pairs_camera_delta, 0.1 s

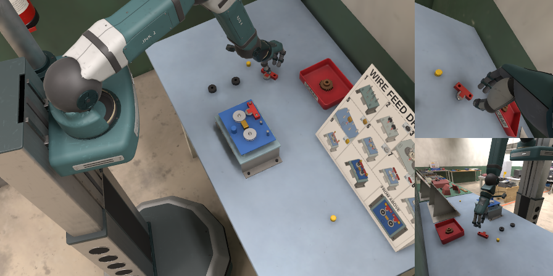R 217 -238 1519, 19 55 82, 65 -69 31, 26, tips 15 26 124, 24 67 126, 6 67 126. Base. Camera 2138, -12 -50 -86

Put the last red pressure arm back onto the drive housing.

position x=+2 y=+4 z=+13 rotation rx=+0.3 ry=+0.1 rz=-0.4 grip=+1 thumb thumb_x=+0 thumb_y=+0 thumb_z=+0 index index_x=+0 index_y=+0 index_z=+0 middle middle_x=+0 middle_y=+0 middle_z=+0 | base forward=+0 left=+0 turn_left=+0.0
